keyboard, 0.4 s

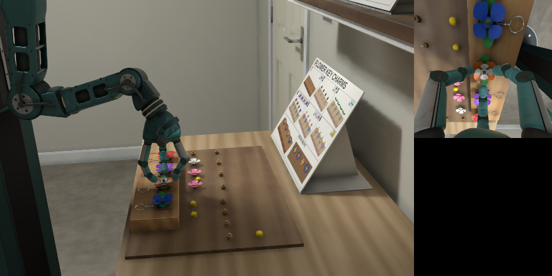R -133 508 1091, -2 100 -1, -92 -1 40, 44, tips 0 -30 152, 26 15 152, -26 15 152. Base. Camera 592, -2 36 93, 100 5 0

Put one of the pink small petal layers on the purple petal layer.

> d42 r4 w33 q7 l1 x1
